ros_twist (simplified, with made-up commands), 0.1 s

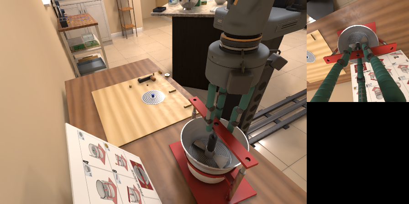R 526 388 211, -1 0 -100, -38 93 0, 41. Camera 785 586 533, -30 -71 -63, -89 44 -7

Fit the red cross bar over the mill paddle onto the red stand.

twist: {linear: {x: -0.001, y: -0.001, z: -0.039}, angular: {x: 0.00, y: 0.00, z: 0.00}}
gripper: {position: 0.031}
